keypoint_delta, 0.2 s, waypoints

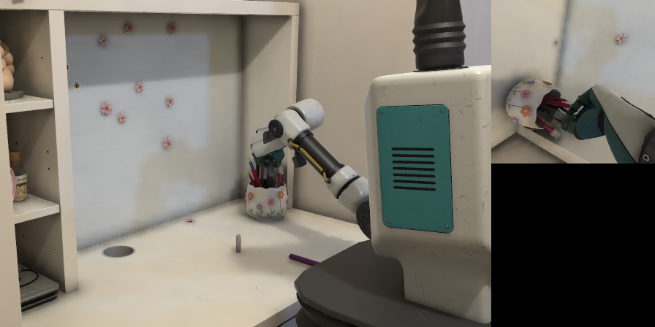R 70 364 1533, 17 62 76, -99 12 12, 2, tips 21 33 126, 20 57 125, 5 42 113, -10 38 106, -21 42 98. Camera 513, 0 23 97, 100 -1 0

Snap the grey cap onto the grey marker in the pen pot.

R494514501508502495517504494t501503497i501496499m500502501r500501500l500500500
